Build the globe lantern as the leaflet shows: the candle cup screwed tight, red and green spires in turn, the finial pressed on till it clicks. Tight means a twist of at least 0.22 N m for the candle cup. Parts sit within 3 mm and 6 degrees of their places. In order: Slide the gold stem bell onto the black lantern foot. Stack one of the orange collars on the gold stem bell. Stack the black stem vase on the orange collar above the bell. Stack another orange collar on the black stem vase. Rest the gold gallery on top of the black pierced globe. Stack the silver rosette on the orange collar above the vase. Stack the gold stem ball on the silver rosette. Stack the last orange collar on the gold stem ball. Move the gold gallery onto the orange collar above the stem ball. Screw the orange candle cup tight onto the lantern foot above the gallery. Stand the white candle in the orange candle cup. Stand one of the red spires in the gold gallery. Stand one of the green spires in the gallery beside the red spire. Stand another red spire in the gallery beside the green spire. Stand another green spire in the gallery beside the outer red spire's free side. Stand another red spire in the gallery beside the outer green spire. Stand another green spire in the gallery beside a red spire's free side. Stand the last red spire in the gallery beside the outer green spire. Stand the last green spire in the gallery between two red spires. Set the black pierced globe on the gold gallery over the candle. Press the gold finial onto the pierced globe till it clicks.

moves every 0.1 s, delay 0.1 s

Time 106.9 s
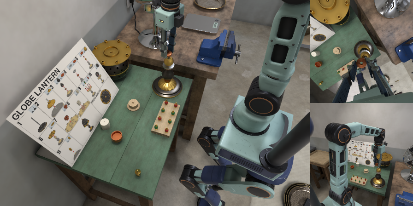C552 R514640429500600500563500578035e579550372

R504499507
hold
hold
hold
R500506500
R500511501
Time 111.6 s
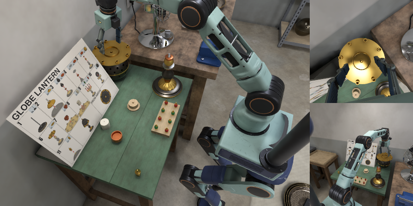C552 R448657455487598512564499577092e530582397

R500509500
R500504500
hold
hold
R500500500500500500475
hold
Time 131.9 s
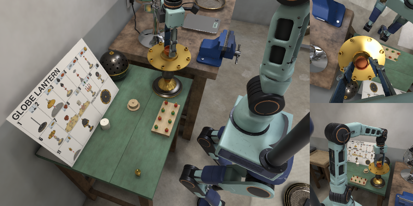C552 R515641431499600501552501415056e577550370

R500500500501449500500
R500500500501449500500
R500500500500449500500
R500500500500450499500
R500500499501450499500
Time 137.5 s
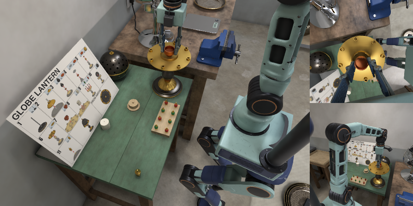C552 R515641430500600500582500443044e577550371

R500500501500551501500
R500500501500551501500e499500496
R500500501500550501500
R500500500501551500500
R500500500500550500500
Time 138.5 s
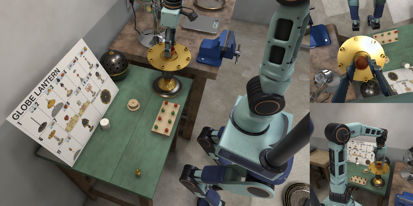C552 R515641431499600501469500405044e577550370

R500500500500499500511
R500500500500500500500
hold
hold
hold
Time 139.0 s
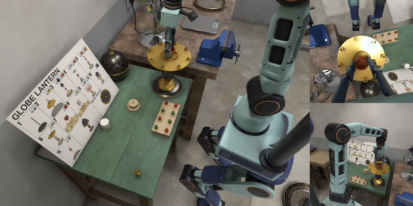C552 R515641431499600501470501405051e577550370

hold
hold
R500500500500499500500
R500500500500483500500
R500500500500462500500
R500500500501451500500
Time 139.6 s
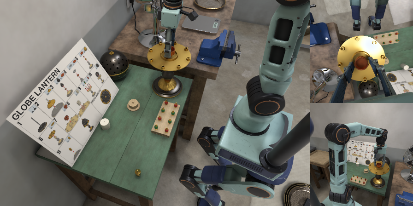C552 R515641430499600501488501401056e577550370

R501500500501449500500
R501500500500450500500
R500500500500449499500
R499500500501449500500
R500500500501449500500
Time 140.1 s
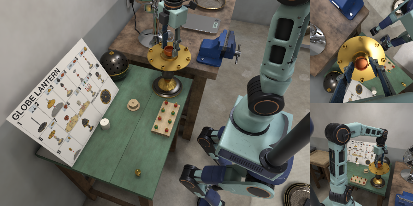C552 R514641430499600501581501441056e577550371

R501500500500449500500
R500500500500451500500
R500500501501450500500
R500500500501449500500
R500500499500449499500
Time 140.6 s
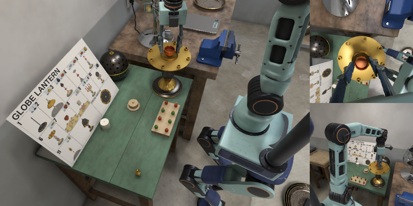C552 R515641430499600501594501534056e578550371

R500500500500450499500
R500500500501449500500
R500500500501450500500
R500500500500450500500
R499500500500449500500
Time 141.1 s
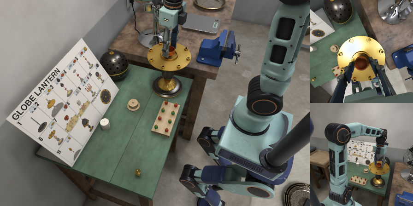C552 R515641430499600501534499594056e578550371

R500500500501450500500
R500500500501450500500
R500500500500449499500
R500500500500450499500
R500500500501449500500
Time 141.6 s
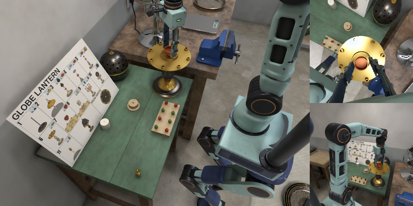C552 R515641430500600500435499576056e578550372

R500500500501449500500
R500500500500450500500
R500500500500449500500
R500500500501450500500
R500500500501451500500
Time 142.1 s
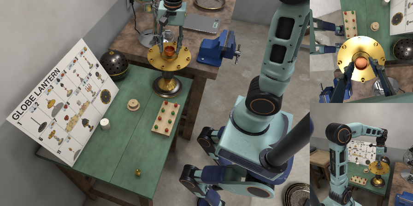C552 R515641430499600501401499488056e578550372

R500500500500467500500
R500500500500488500500
R500500500
hold
R500500500500501500484
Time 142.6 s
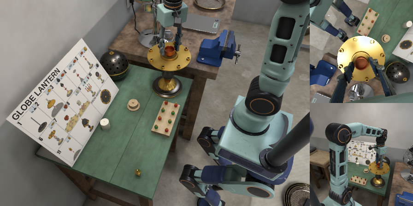C552 R515641430499600501409500459056e578550372

hold
R500500500500500500500
hold
hold
hold
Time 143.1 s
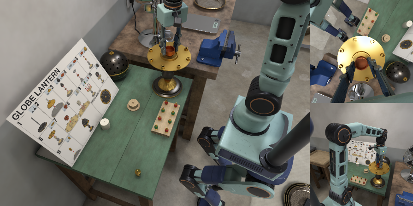C552 R515641430499600501408500460045e578550372

R500500500500501500494
R500500500500517500500
R500500500500538500500
R500500500499549500500
R500500500499550500500
R500500500500551500500
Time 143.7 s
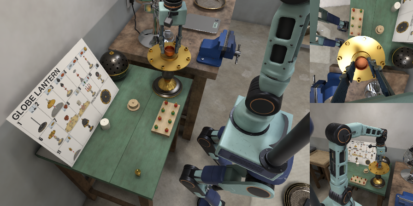C552 R515641431500600501401499516045e578550372

R500500500500551500500
R500500500500551501500
R500500500500550501500
R499500500499551501500
R499500500499551500500
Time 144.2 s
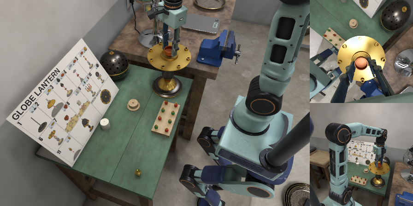C552 R515641430499600501466499594045e578550372

R499500500500551500500
R499500500499550500500
R500500500499551501500
R500500500499550501500
R499500500499551501500
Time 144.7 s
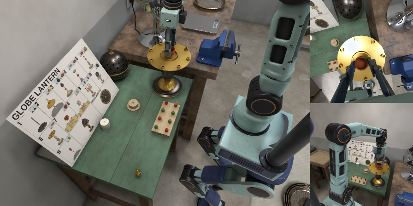C552 R515641430500600501558499581045e578550371

R499500500499551501500
R499500500499551501500
R500500500499551501500
R500500500499551501500
R500500500500551501500
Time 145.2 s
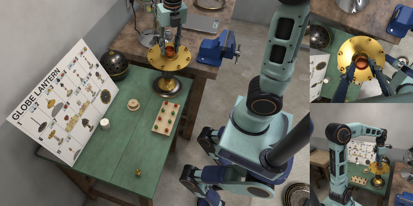C552 R515642430501600501600500497045e577551371

R500500500500550502500
R500500500500550502500
R500500500500552501500e499500496
R500500500500551501500
R500500500500550501500
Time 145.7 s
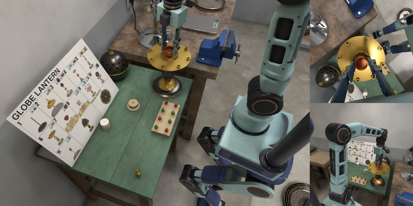C552 R515642430500600501562501421045e576551370

R500500500500550501500
R500500500500551500500
R500500500500550500500
R500500500500533500500
R500500500500513500500
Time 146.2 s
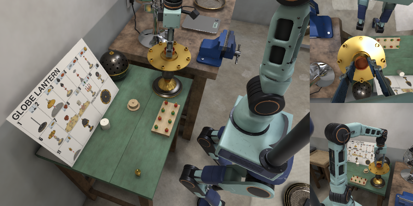C552 R515642430499600501475501403045e577550370

hold
hold
R500500500500500500514
R500500500500500500511
hold
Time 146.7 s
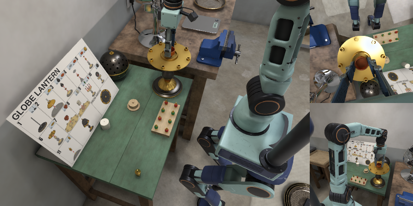C552 R515642430499600501469501405049e577550370

hold
R500500500500491500500
R500500500500470500500
R500500500500453500500
R500500500501447500500
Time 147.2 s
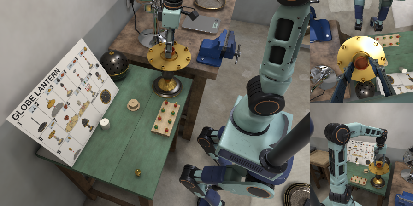C552 R515642430499600501500501400056e577551370

R500500500501446500500
R500500500500446499500
R500500500500445499500
R500500500501445500500
R500500500501445500500
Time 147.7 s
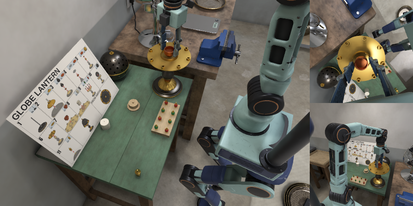C552 R515642430499600501591501459056e577550371

R500500500500446500500
R500500500500446500500
R500500500500445500500
R500500500501445500500
R500500500501446500500
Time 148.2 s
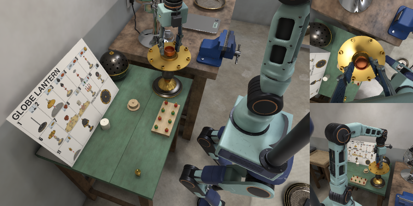C552 R515642430499600501581500559056e578550371

R501500500501447499500
R500500500500447499500
R499500500500445500500
R500500500500446500500
R500500500501446500500
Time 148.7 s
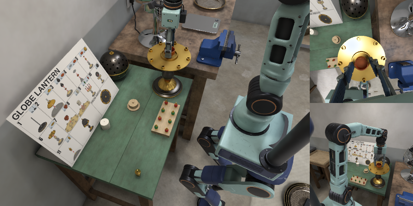C552 R515642430499600501491499600056e578550371

R500500500501446500500
R500500500501445500500
R500500500501446499500
R500500500500446499500
R500500500500445500500
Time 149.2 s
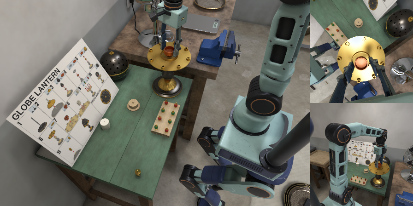C552 R515642430500600501414499551056e578550372

R500500500500445500500
R500500500501446500500
R500500500501455500500
R500500500500475500500
R500500500500493500500
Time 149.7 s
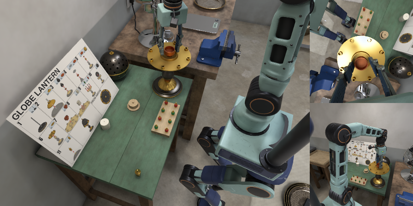C552 R515641430499600501408500461056e578550372

hold
hold
R500500500500501500483
hold
R500500500500500500500
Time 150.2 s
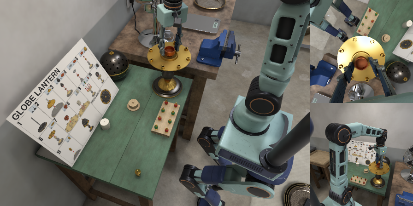C552 R515642430499600501408500460056e578550372

hold
hold
hold
hold
hold
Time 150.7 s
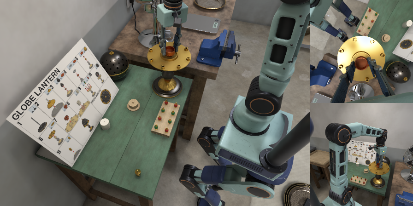C552 R515642430499600501408500460045e578550372

R500500500500508500500
R500500500500528500500
R500500500499544500500
R500500500499550500500
R500500500500550500500
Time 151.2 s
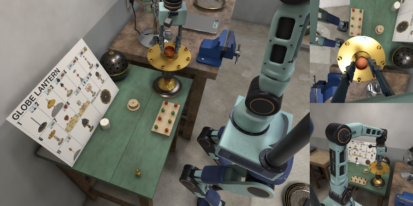C552 R515642430500600501401499516045e578550372

R500500500500551500500
R500500500500551501500
R500500500500550501500
R500500500499551501500
R500500500499550501500
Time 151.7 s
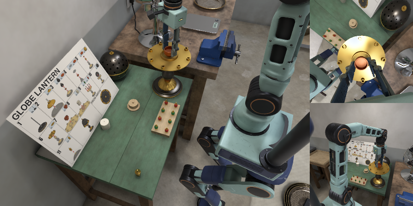C552 R515642430499600501467499594045e578550372

R500500500500551500500
R499500500500550500500
R500500500499551500500
R500500500499551500500
R500500500499551501500
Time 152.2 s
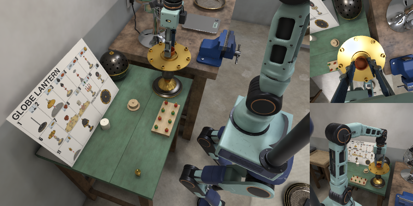C552 R515642430500600501559499581045e578550371

R500500500499551501500
R500500500499551501500
R500500500499551501500
R500500500499550501500
R500500500499550501500
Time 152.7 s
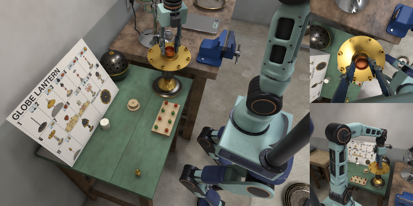C552 R515642430500600501600500497045e577551371

R500500500500550501500
R500500500500551501500e498500496
R500500500500550501500
R500500500500551501500
R500500500500550501500
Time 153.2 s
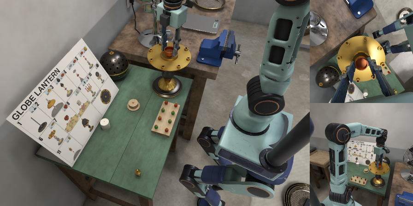C552 R515642430500600501553501415045e576551370

R500500500500550501500
R500500500500550500500
R500500500500550500500
R500500500500543500500
R500500500500522500500
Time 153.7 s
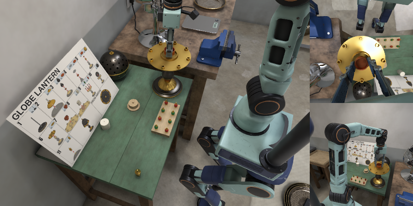C552 R515642430500600501475501403045e576551370

R500500500500506500500
hold
hold
R500500500500500500514
R500500500500500500511
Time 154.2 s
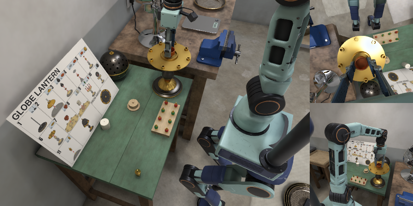C552 R515642430500600501469501405052e576551370

hold
hold
R500500500500492500500
R500500500500472500500
R500500500500456500500
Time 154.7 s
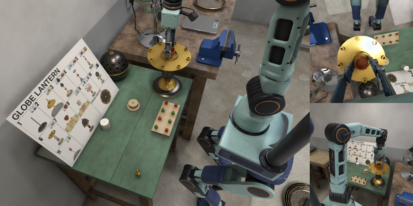C552 R515642430500600501497501400056e576551370

R500500500501450500500
R500500500501450500500
R500500500500449500500
R500500501500450500500
R500500500500449500500
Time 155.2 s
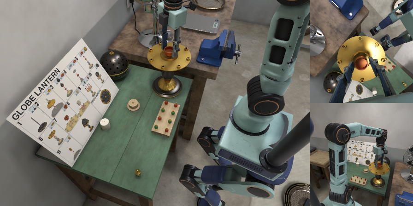C552 R515642431499600501581501441056e577551371

R500500500501449500500
R500500500501450500500
R500500500500450499500
R500500500500449499500
R500500500500449500500
